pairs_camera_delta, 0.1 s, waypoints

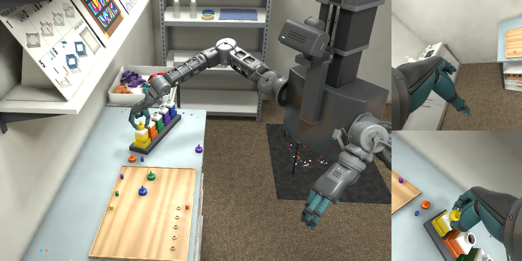R -256 -22 1839, 2 85 53, -100 4 -3, 26, tips 15 26 124, 25 66 125, 6 68 125, -10 42 57. L 325 205 1021, 0 84 54, 81 -31 49, 96, tips 15 12 123, 21 -106 124, 4 -106 125, -13 -107 122. Base. Camera 1103, 0 -84 -54

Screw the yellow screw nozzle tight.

R: position x=-1 y=+0 z=-1 rotation rx=+0.1 ry=+18.1 rz=+11.6 grip=-15 thumb thumb_x=+2 thumb_y=+21 thumb_z=-6 index index_x=-3 index_y=-11 index_z=-3 middle middle_x=+1 middle_y=-10 middle_z=-3 ring ring_x=+0 ring_y=+1 ring_z=-1 | L: position x=+0 y=+0 z=-1 rotation rx=+0.3 ry=+0.2 rz=-0.2 | base forward=+0 left=+0 turn_left=+0.0
